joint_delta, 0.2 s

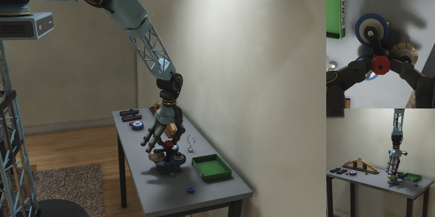R joints 46 84 37 92 -84 37 -154, 672 -196 134, 0 0 -100, -97 -24 0, 27, tips 0 -26 175, 30 108 171, 0 24 177, -30 108 170. Torso joints 888. Camera 448 -1281 743, 17 91 -38, 98 -18 1

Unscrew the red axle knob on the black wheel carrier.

R512503515504488514342485t500518493i500500500m500472488r500500500 T498
